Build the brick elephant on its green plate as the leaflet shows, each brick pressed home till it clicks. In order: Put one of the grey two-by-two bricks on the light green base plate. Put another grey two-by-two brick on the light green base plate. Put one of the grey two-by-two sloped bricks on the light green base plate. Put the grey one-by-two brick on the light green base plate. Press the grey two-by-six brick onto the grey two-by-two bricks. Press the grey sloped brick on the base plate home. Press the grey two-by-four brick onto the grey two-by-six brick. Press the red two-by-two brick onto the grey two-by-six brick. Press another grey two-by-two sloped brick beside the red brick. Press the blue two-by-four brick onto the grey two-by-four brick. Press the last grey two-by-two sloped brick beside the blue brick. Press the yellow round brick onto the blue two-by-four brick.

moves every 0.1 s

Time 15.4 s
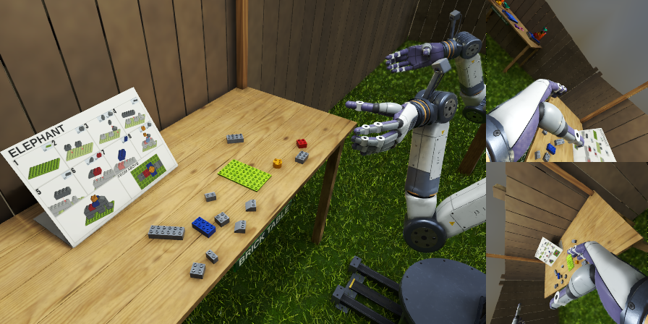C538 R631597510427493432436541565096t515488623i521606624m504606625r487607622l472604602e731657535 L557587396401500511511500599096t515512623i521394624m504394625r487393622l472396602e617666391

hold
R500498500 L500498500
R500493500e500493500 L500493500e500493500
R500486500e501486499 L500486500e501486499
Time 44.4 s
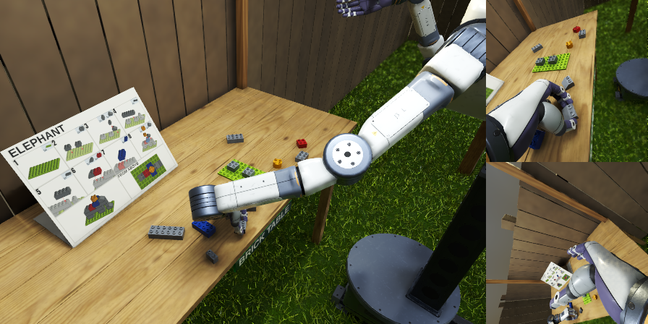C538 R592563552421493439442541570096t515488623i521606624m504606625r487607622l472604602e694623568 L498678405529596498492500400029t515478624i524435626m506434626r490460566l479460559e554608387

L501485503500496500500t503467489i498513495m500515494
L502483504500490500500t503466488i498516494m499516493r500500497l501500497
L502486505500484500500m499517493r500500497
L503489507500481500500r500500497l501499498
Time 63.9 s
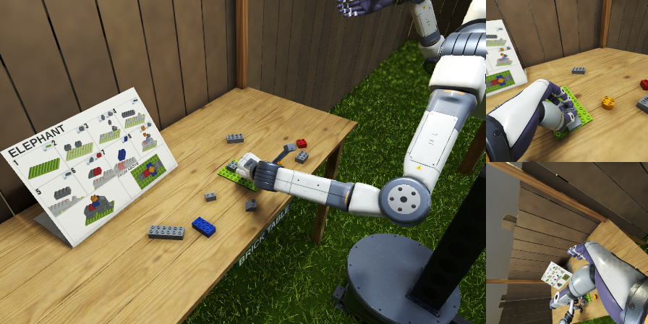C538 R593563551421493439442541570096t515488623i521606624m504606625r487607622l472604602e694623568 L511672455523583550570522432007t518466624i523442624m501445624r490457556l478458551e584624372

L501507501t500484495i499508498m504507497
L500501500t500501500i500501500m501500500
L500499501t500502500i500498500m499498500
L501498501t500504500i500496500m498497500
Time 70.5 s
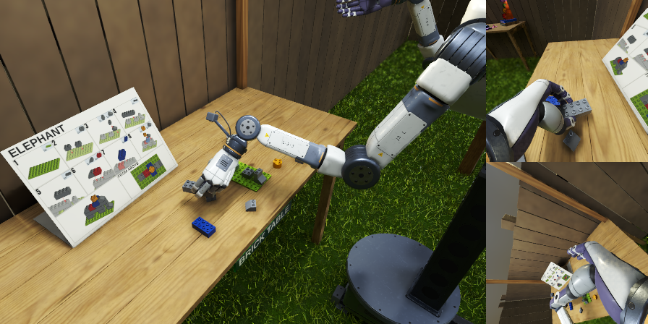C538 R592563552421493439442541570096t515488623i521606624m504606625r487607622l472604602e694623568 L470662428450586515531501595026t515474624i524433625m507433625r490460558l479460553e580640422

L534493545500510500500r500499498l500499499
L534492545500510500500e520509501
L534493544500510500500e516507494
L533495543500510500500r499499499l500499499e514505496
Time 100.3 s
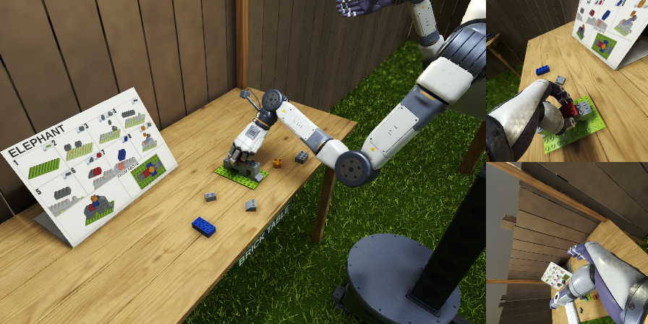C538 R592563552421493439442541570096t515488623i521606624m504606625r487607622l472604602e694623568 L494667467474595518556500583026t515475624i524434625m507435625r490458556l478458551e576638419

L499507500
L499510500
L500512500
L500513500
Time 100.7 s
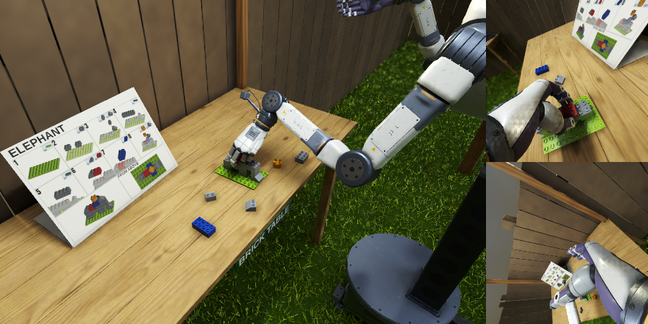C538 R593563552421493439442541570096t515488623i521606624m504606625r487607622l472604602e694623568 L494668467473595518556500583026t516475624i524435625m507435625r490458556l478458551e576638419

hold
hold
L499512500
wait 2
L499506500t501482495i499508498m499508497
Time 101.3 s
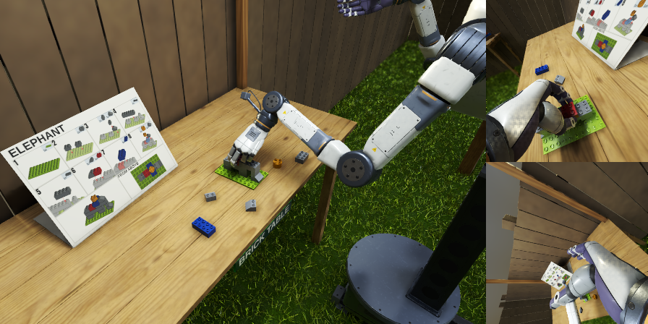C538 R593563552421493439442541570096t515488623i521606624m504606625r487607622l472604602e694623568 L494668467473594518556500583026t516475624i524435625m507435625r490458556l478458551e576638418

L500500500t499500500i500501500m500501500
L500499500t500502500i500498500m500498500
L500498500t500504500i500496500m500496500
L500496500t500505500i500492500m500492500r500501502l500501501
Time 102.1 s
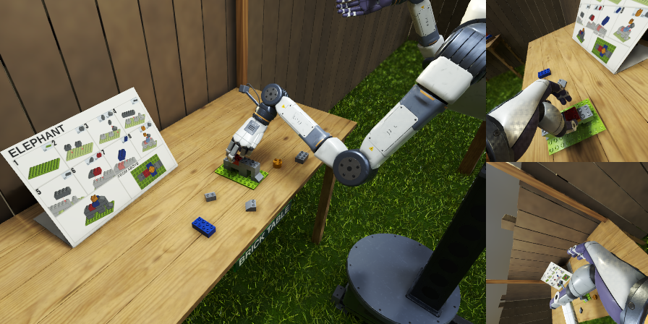C538 R592563552421493439442541570096t515488623i521606624m504606625r487607622l472604602e694623568 L494661466475595518557499582042t515482624i524426625m507425625r490460562l478460555e574637418

L489481486494511492500i500497500m499498500r500500502
L484489480492513491500r500500502l501501503
L482499477491513491500t500502500i500498500m500498500r500500502
L482505476491514491500m500498500r500500502l500500501
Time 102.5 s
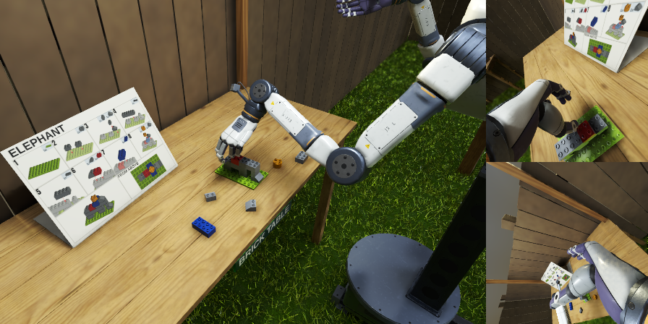C538 R592563552421493439442541570096t515488623i521606624m504606625r487607622l472604602e694623568 L489657459489599511570500572045t515483624i524423625m506424625r490460564l479461558e567632413

L482507476491514491500r500500502l500500501
L482508476490513492500l500500501
L482508477489513493500
L483510478489514494500
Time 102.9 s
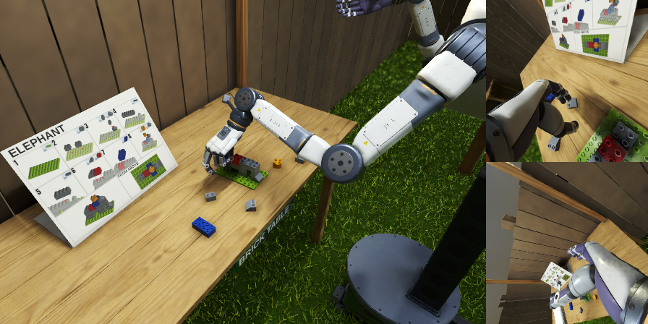C538 R592563552421493439442541570096t515488623i521606624m504606625r487607622l472604602e694623568 L481661447503600495584500554047t515484624i524423625m506422625r490460566l478461559e562626408

L484512478489514494500
L485515479489513494500
L487518483489513495500
L490518488491511497500
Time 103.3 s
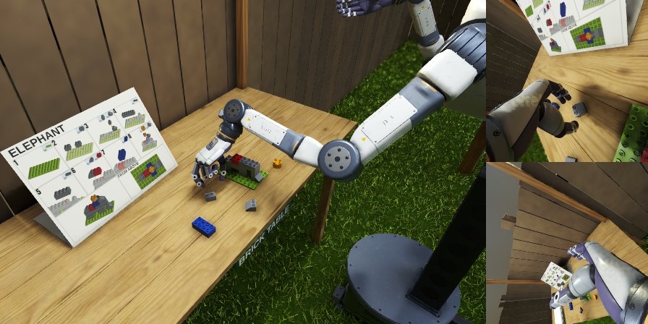C538 R592563552421493439442541570096t515488623i521606624m504606625r487607622l472604602e694623568 L475668438509597478593500537047t515484624i524423625m506422625r490460566l478461559e559622405

L494517492493509498500
L497512495496505499500
L499507497
L500503499
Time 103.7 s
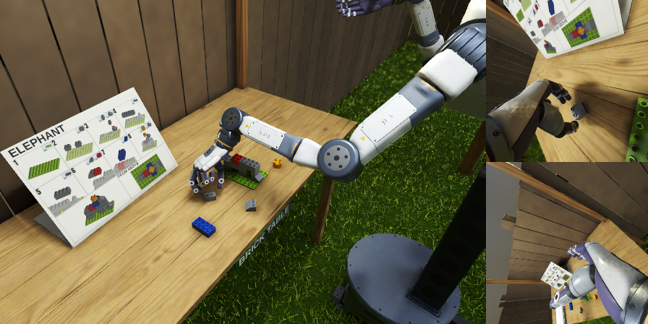C538 R592563552421493439442541570096t515488623i521606624m504606625r487607622l472604602e694623568 L474672436509596473595500531047t515484624i524423625m506422625r490460566l478461559e558622405

Le498498499
hold
hold
L500500500
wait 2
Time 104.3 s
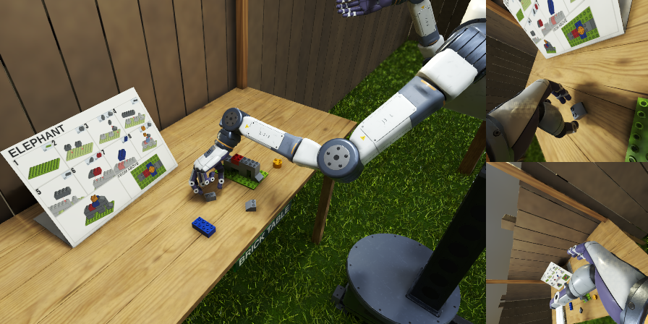C538 R592563552421493439442541570096t515488623i521606624m504606625r487607622l472604602e694623568 L474672436509596473595500531047t515484624i524423625m506422625r490460566l478461559e558622404

L500508500
L500516500t500495500i500505500m500505500
L500517500
L499512500t500495500i500505500m500505500
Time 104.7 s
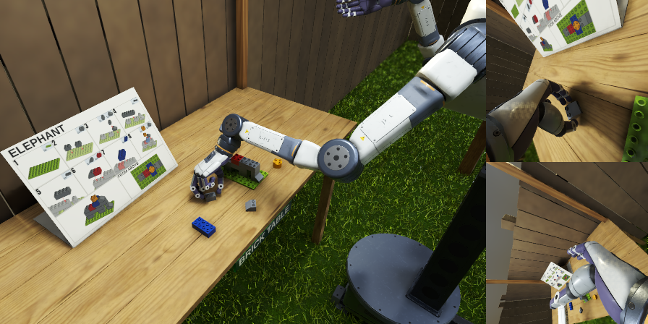C538 R592563552421493439442541570096t515488623i521606624m504606625r487607622l472604602e694623568 L474678436509596473595500531039t515480624i524427625m506427625r490460566l478461559e559623406

L500507500t500496500i500505500m500505500
Lt500496500i500505500m500505500
Lt499496500i500505500m500505500
Lt499496500i500505500m500505500
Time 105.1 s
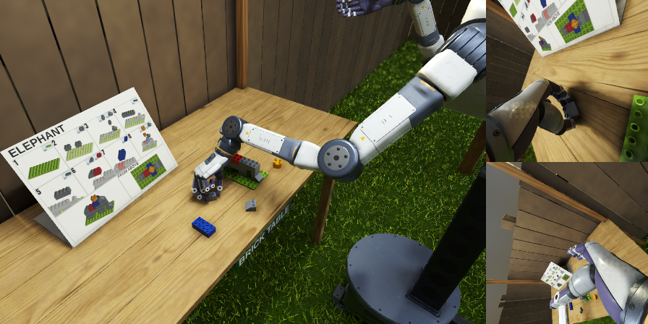C538 R592563552421493439442541570096t515488623i521606624m504606625r487607622l472604602e694623568 L474679436509596473595500531030t515477625i524432626m506432625r490460566l478461559e559623406

L500498500t500501500i500503500m500505500
L500490501499499500500t501488497i499505498m500505498r500500499
L501479503499496500500t503474492i499510496m500509495r500500497l501499498
L502466508500491500500t504464487i498515495m499513494
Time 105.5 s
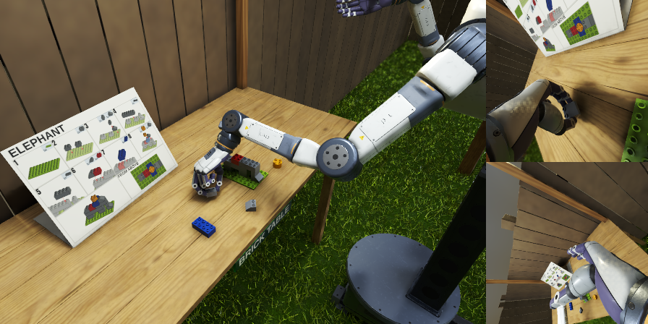C538 R592563552421493439442541570096t515488623i521606624m504606625r487607622l472604602e694623568 L474673437510596472594500535026t515475624i524434625m506434625r490459564l479461558e558622406

L503460514500486500500t503467488m499514494r500500497l501499497
L506464526500482500500t503467488i498517495m499515494r500500497
L510472536500481500500t503468488l500500498
L512482544500481500500r500500497l500500498
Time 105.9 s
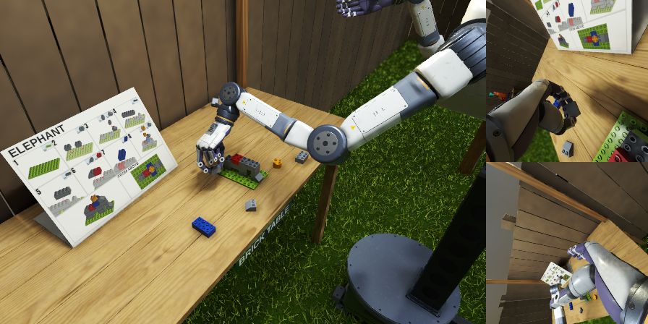C538 R592563552421493439442541570096t515488623i521606624m504606625r487607622l472604602e694623568 L477659449516596476582501558026t515474624i524434625m506434625r490460561l479460555e554620418

L512488547500481500500
L513492546499483499500r500499497l500499498
L513494543500483499500
L512502535500485500500r500499498l500499498
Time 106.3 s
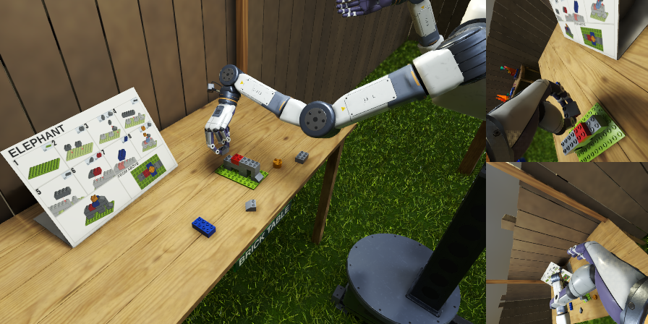C538 R592563552421493439442541570096t515488623i521606624m504606625r487607622l472604602e694623568 L483656468522596481564500577026t515474624i524434625m506434625r490459558l478459553e552615440

L511510526500488500500
L510517514500492500500r500499498l500499498
L507519505500496500500
L504517500
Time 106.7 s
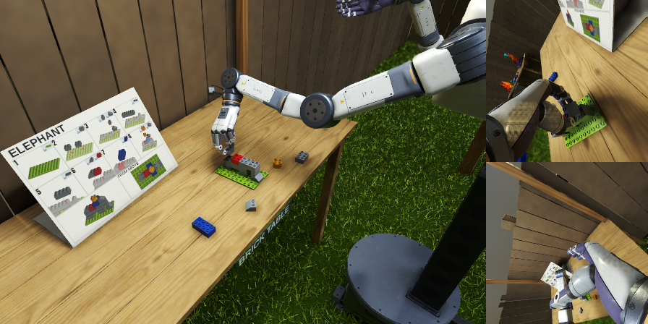C538 R592563552421493439442541570096t515488623i521606624m504606625r487607622l472604602e694623568 L487662473524596483556501583026t515474624i524434625m506434625r490458556l478458551e554613449

L502511499
L501507499
L501505499
hold
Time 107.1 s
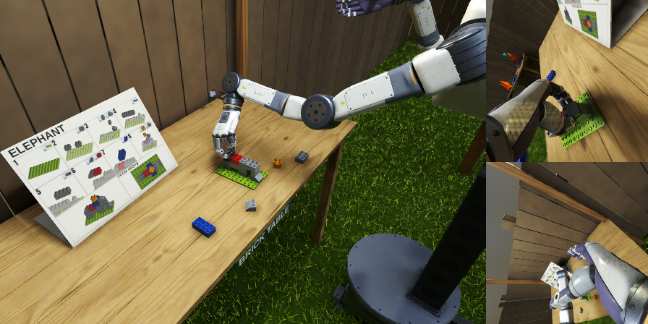C538 R592563552421493439442541570096t515488623i521606624m504606625r487607622l472604602e694623568 L487665473524596483556501583026t515474624i524434625m506434625r490458556l478458551e555614449

hold
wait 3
L500501499501498500500
L500503497501497501500
L500504498
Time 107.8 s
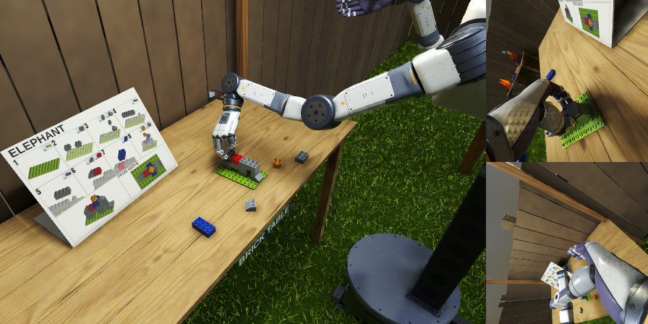C538 R592563552421493439442541570096t515488623i521606624m504606625r487607622l472604602e694623568 L487666472524596485554500584026t515474624i524434625m506434625r490458556l478458551e555614449

L501503499500499500500
L503502499
L504502498
L501502497
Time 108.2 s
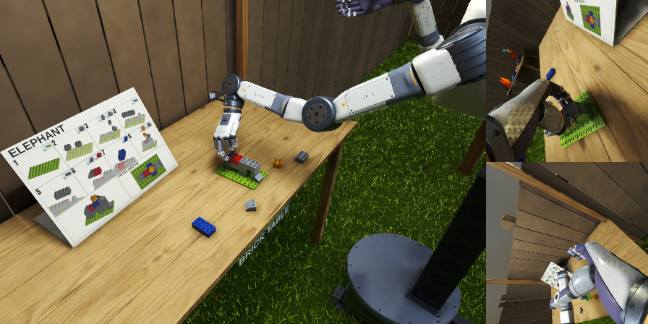C538 R592563552421493439442541570096t515488623i521606624m504606625r487607622l472604602e694623568 L488667472524596485554500584026t515474624i524434625m506434625r490458556l478458551e555615448

hold
L499502501
L501502503
L501503503
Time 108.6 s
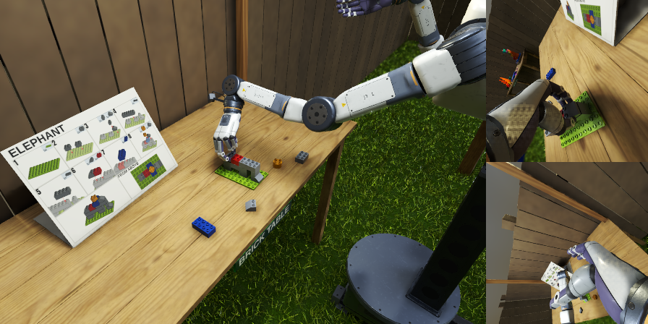C538 R592563552421493439442541570096t515488623i521606624m504606625r487607622l472604602e694623568 L488667472524596485553500585026t515474624i524434625m506433625r490458556l478458551e555615448

L500505500
L499508500
L500510500
L500512500
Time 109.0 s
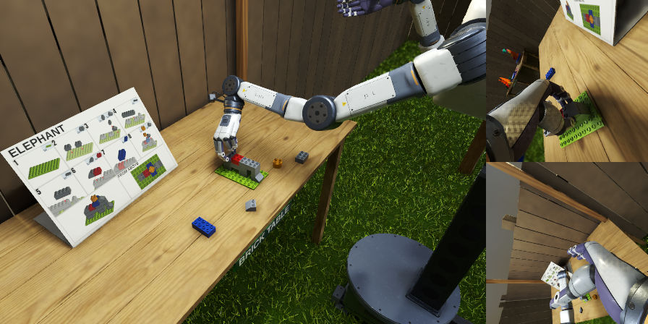C538 R593563552421493439442541570096t515488623i521606624m504606625r487607622l472604602e694623568 L488668472523596485553500585026t514474624i524434625m506433625r490458556l478458551e555614449

L500512500
L500512500t506467487i497517494r500499500
Lt505467487i497516494
hold
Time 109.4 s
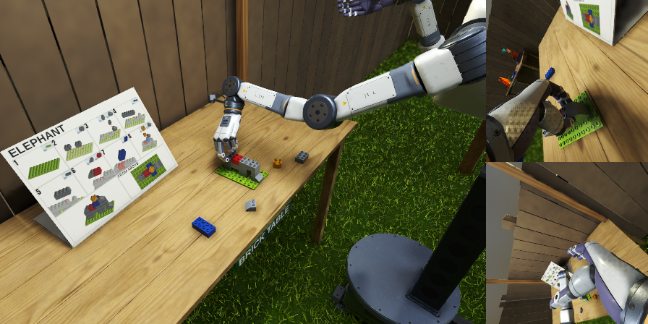C538 R593563552421493439442541570096t515488623i521606624m504606625r487607622l472604602e694623568 L488668472523596485553500585025t513474624i523434625m505434624r490457556l478458551e555614449

hold
hold
L500505499t504475492i499512497m500511496
L500500500t501491498i500504499m500504499
L500499500t500501500i500499500m500499500
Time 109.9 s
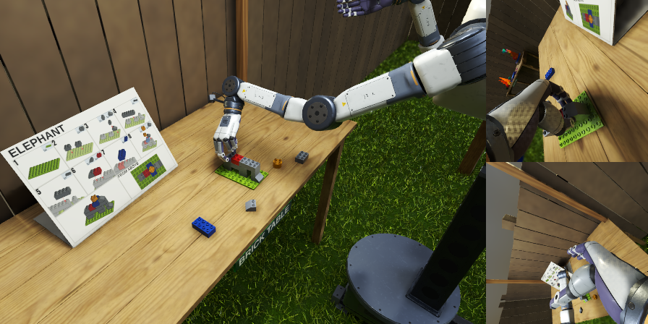C538 R592563552421493439442541570096t515488623i521606624m504606625r487607622l472604602e694623568 L488668472524596485553500585027t514475624i523434625m505433625r490457556l478458551e555615449

L500498500t500503500i500497500m500497500
L500497500t500504500i500495500m500495500
L500494500t500505500i500493500m500494500r500502503l500501504e498498495
L500485498t501504500i501496500m501496500r500502506l500501503
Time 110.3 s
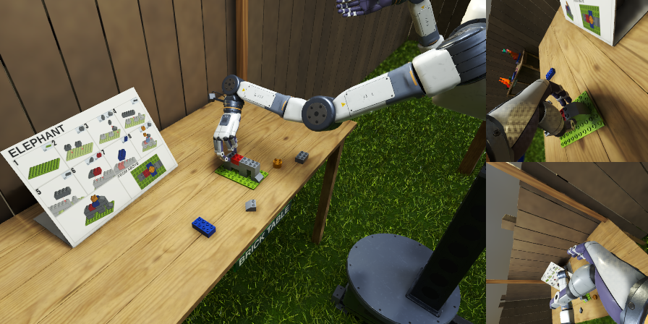C538 R592563552421493439442541570096t515488623i521606624m504606625r487607622l472604602e694623568 L488666472524596485554500584036t513480624i523428625m505428625r490458557l478459551e555614448

L498476494501500501500i501497500m501497500r500501504l501502505
L496474481503501504500i501498500r500500502l500501502
L493477464505502508500t501502500i500497500m500497500r500500502l500500502
L491488451507502510500l500500502
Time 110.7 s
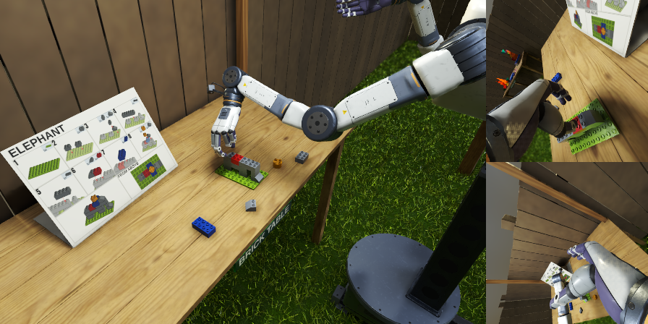C538 R592563552421493439442541570096t515488623i521606624m504606625r487607622l472604602e694623568 L486657464518598488555500584042t514482624i524425625m506425625r490459561l478460556e554618437

L489499445507502510500t500502500i500498500m500498500r500500502
L489506445507502510500r500500502
L488508446507502511500l501500502
L489509445507502511500r500500502
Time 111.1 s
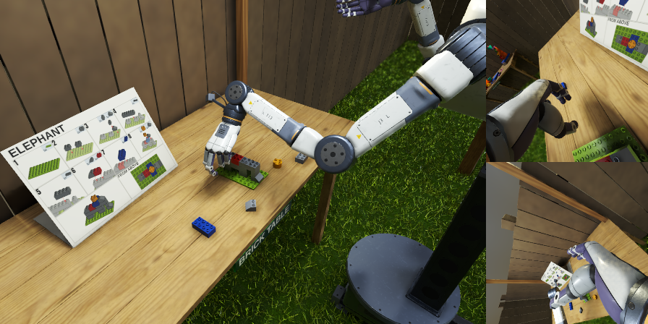C538 R592563552421493439442541570096t515488623i521606624m504606625r487607622l472604602e694623568 L481658441502600499557500582046t515484624i524423625m506423625r490459564l478460558e560625413

L489509444507502510500e519504446
L489509444507503510500r500501501e520500449
L488511445507503510500r500501501l500501501e523500454
L490515451507502510500e524501463
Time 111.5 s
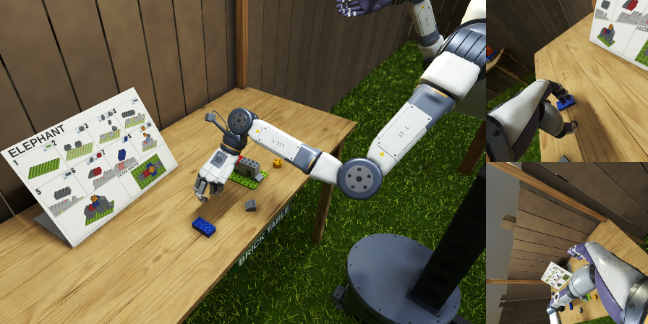C538 R592563552421493439442541570096t515488623i521606624m504606625r487607622l472604602e694623568 L475662418487599509561500579046t515484624i524423625m506423625r490460566l479461559e568626392

L492519458507501509500
L494520470505501507500
L497518482503501505500
L499513492
